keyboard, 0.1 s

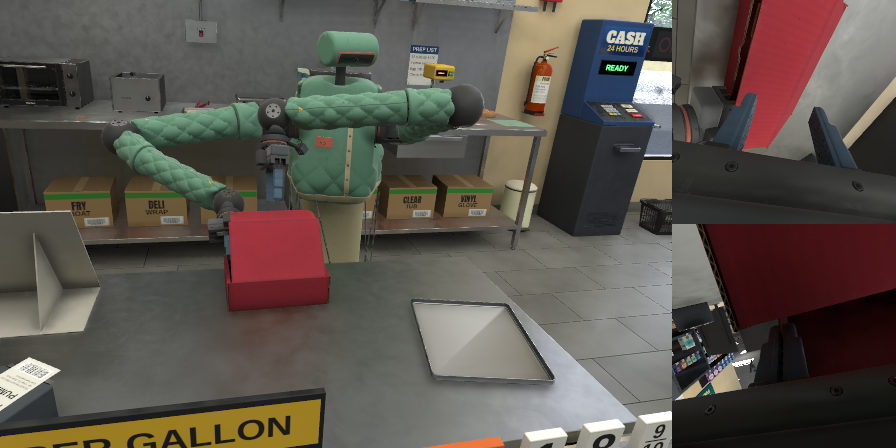R -229 543 1097, 21 28 -94, 98 -5 21, 2. L -133 408 1171, 6 90 -44, 36 -42 -83, 54. Base. Camera 1445, 2 38 93, 100 -6 0

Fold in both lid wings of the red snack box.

R> x2 L> a2 f9 s4 e1 l1
